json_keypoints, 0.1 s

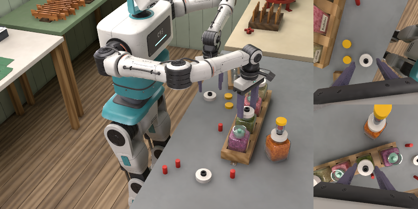R 531 -27 126, 0 0 -100, -38 -93 0, 68. L 306 157 60, 0 0 -100, -84 -53 0, 82. Base. Camera 825 -1224 1096, -41 68 -61, 89 46 -8
{"right": {"points": [530.9, -27.2, 245.9, 547.5, 13.7, 125.9, 514.3, -67.6, 125.8]}, "left": {"points": [305.1, 157.5, 179.7, 262.5, 130.0, 59.5, 349.0, 184.8, 59.9]}, "base": [0.0, 0.0, 0.000]}

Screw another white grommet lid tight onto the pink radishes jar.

{"right": {"points": [530.9, -27.1, 245.2, 536.7, -3.6, 125.3, 524.9, -50.0, 125.2]}, "left": {"points": [305.3, 157.3, 179.7, 262.6, 129.8, 59.6, 349.1, 184.5, 59.9]}}
